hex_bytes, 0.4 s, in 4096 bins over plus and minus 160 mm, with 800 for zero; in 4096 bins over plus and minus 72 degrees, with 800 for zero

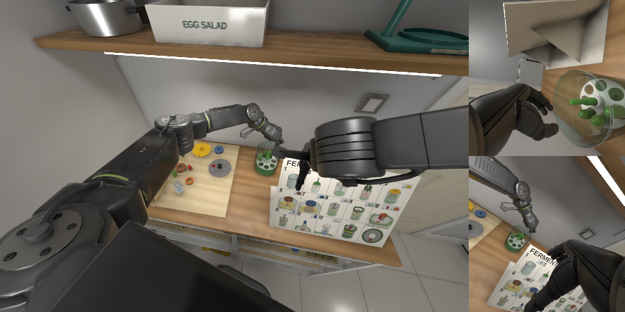R 169 321 227, 0 100 0, 41 0 91, 81, tips 13 -10 103, 18 89 104, 3 90 105, -11 90 102, -24 88 86. L 182 504 521, 32 84 43, -80 -1 60, 22, tips 12 -22 105, 20 -57 105, 5 -57 105, -8 -33 56, -18 -33 50. Base. Head 24 49. Camera 1538, 0 76 65, 100 0 0

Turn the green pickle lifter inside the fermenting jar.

80080080080080080000080080080080080080080080080080080080080080080085480778E78991B6D4BAC800800800800800800800800800800800800800800800800800800800800
